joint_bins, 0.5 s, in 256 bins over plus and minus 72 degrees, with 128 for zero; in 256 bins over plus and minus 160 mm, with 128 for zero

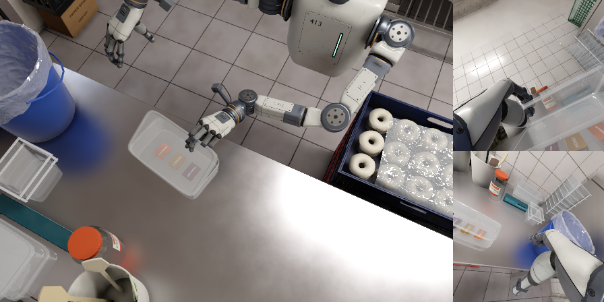R joints 96 78 -50 90 -108 103 -156, 415 -442 1129, 0 0 -100, 94 -34 0, 96, tips 15 -12 123, 21 106 124, 4 106 125, -13 107 122, -28 104 102. L joints 64 -8 -90 74 -38 -68 102, 551 -207 982, 84 -29 -45, -45 7 -89, 0, tips 15 -41 122, 24 -54 124, 8 -54 123, -10 -43 56, -22 -41 51. Torso joints 518. Camera 872 107 1926, -34 -21 -92, -45 89 -4

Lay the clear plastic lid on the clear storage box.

127 128 128 128 128 127 128 255 128 128 128 128 128 128 128 128 128 128 128 128 128 128 128 125 130 123 130 125 125 130 0 125 147 137 131 115 134 130 117 135 128 128 128 128 128 128 129
